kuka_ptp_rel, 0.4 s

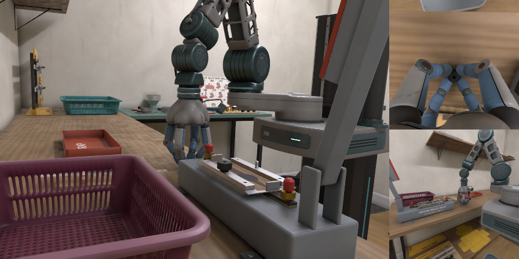R joints 43 -59 16 138 0 26 -20, 435 -38 23, 0 0 -100, 81 59 0, 19, tips 0 -19 156, 19 0 157, 0 19 157, -19 0 156. Torso joints 532. Camera 871 663 230, -54 -83 -15, -84 54 3

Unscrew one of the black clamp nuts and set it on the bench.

PTP_REL {A1 -0.04, A2 0.06, A3 0.83, A4 0.10, A5 0.02, A6 -0.93, A7 -0.03}
GRIP(4.3)
SET_thumb({thumb_x 0.0, thumb_y -2.2, thumb_z 1.4})
SET_index({index_x 3.3, index_y 0.0, index_z 2.0})
SET_middle({middle_x 0.0, middle_y 3.7, middle_z 2.3})
SET_ring({ring_x -4.0, ring_y 0.0, ring_z 2.2})
